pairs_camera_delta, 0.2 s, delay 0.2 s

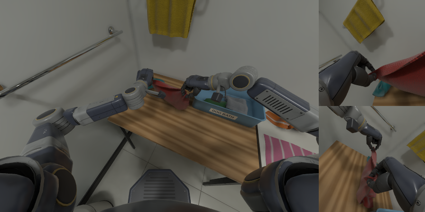R 130 -56 529, -21 46 86, -76 -63 15, 0, tips 17 39 123, 17 56 124, 7 45 63, -10 43 56, -22 42 51. L -44 -146 599, 11 -3 99, -13 99 4, 0, tips 14 -39 123, 17 -56 125, 7 -45 63, -10 -43 56, -22 -42 51. Base. Head 0 52. Camera 617, 0 -61 -79

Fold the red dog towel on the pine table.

R: position x=-7 y=-31 z=-40 rotation rx=+1.9 ry=-3.9 rz=-0.5 grip=+1 thumb thumb_x=-1 thumb_y=+5 thumb_z=-2 index index_x=+1 index_y=-5 index_z=-2 middle middle_x=+0 middle_y=+0 middle_z=+0 ring ring_x=+0 ring_y=+0 ring_z=+0 little little_x=+0 little_y=+0 little_z=+0 | L: position x=-20 y=-20 z=-52 rotation rx=+6.5 ry=-2.1 rz=-3.0 thumb thumb_x=+2 thumb_y=-7 thumb_z=-2 index index_x=+1 index_y=+9 index_z=-3 middle middle_x=+0 middle_y=+0 middle_z=+0 ring ring_x=+0 ring_y=+0 ring_z=+0 little little_x=+0 little_y=+0 little_z=+0 | base forward=+0 left=+0 turn_left=+0.0
